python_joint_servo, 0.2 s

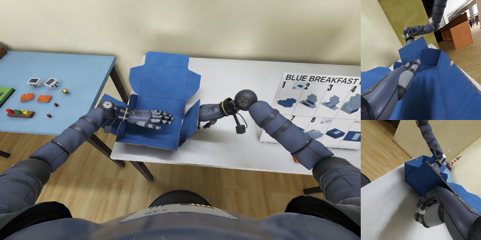R joints 26 39 -42 103 77 -65 -52, 449 -105 46, 6 11 -99, 7 99 11, 13, tips 15 33 125, 21 61 125, 4 61 125, -13 61 122, -28 63 109. L joints 29 36 -46 77 113 -67 -77, 446 109 9, -21 -45 -87, -12 89 -43, 29, tips 56 -104 74, 27 -143 97, 5 -153 102, -17 -145 97, -40 -123 85. Torso joints 719. Base. Head -1 58. Camera 119 -2 636, 53 -1 -85, -2 -100 0
right.servo_j([0.461, 0.678, -0.734, 1.794, 1.338, -1.126, -0.905])
right.gripper.move(0.013)
right.move_thumb(0.015, 0.033, 0.125)
right.move_index(0.021, 0.061, 0.125)
right.move_middle(0.004, 0.061, 0.125)
right.move_ring(-0.013, 0.061, 0.122)
right.move_little(-0.028, 0.063, 0.109)
left.servo_j([0.498, 0.635, -0.802, 1.343, 1.973, -1.176, -1.339])
left.gripper.move(0.029)
left.move_thumb(0.056, -0.104, 0.074)
left.move_index(0.027, -0.143, 0.097)
left.move_middle(0.005, -0.153, 0.102)
left.move_ring(-0.017, -0.145, 0.097)
left.move_little(-0.040, -0.123, 0.085)
torso.move(0.719)
base.move(0.000, 0.000, 0.000)
head.move(-0.021, 1.017)

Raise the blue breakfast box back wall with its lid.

right.servo_j([0.396, 0.698, -0.669, 1.764, 1.480, -1.066, -1.048])
right.gripper.move(0.004)
right.move_thumb(0.015, 0.038, 0.125)
right.move_index(0.021, 0.056, 0.125)
right.move_middle(0.004, 0.056, 0.125)
right.move_ring(-0.013, 0.055, 0.122)
right.move_little(-0.028, 0.058, 0.109)
left.move_thumb(0.056, -0.104, 0.075)
